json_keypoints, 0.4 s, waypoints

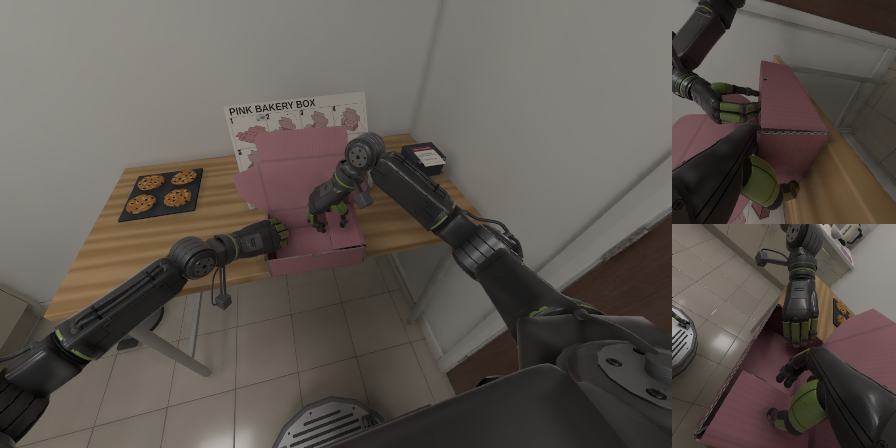R 513 -132 945, 4 -18 -98, 22 96 -16, 36, tips 15 17 125, 23 67 126, 6 68 126, -10 40 66, -21 39 60. L 546 23 893, 67 -16 -72, 8 99 -14, 35, tips 15 -21 124, 22 -72 126, 4 -72 125, -12 -71 122, -28 -73 109. Base. Head -17 48. Camera 99 -22 1421, 64 -19 -74, -29 -96 0
{"right": {"points": [508.5, -110.7, 1062.6, 507.0, -158.8, 949.1, 519.5, -104.8, 939.9], "thumb": [15.3, 16.5, 124.5], "index": [23.4, 67.4, 125.6], "middle": [6.0, 67.9, 125.7], "ring": [-9.7, 40.3, 66.1], "little": [-21.5, 38.9, 59.7]}, "left": {"points": [465.5, 42.0, 979.5, 548.4, 50.4, 888.9, 544.1, -4.2, 896.7], "thumb": [14.9, -21.2, 124.3], "index": [21.7, -71.5, 125.5], "middle": [3.9, -71.6, 125.0], "ring": [-12.3, -71.2, 121.9], "little": [-27.6, -73.1, 109.1]}, "base": [0.0, 0.0, 0.000], "head": [-0.291, 0.832]}

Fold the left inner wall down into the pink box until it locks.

{"right": {"points": [508.2, -114.0, 1057.6, 505.5, -162.6, 944.0, 519.1, -105.4, 934.8], "thumb": [17.0, 11.0, 125.1], "index": [23.4, 74.0, 125.6], "middle": [6.0, 73.9, 125.7], "ring": [-9.8, 39.4, 65.6], "little": [-21.1, 39.2, 59.0]}, "left": {"points": [466.0, 41.5, 979.3, 548.6, 48.9, 888.6, 544.8, -3.4, 896.4], "thumb": [14.8, -24.2, 124.3], "index": [21.0, -68.2, 125.6], "middle": [3.9, -69.7, 125.0], "ring": [-12.4, -69.2, 121.9], "little": [-27.6, -71.7, 109.1]}, "base": [0.7, -0.4, 0.000]}
